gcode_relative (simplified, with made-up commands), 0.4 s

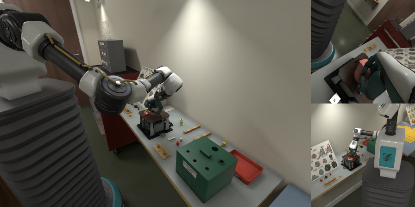R 360 -419 928, 3 5 -100, 16 99 5, 3, tips 18 33 106, 18 59 108, 6 45 63, -10 43 56, -22 42 51. Base. Camera -242 -775 1333, 78 44 -44, 48 -87 -3

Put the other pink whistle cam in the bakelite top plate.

G91 G1 X-1.9 Y0.1 Z-1.4 A0.0 B0.1 C0.7 S0.5
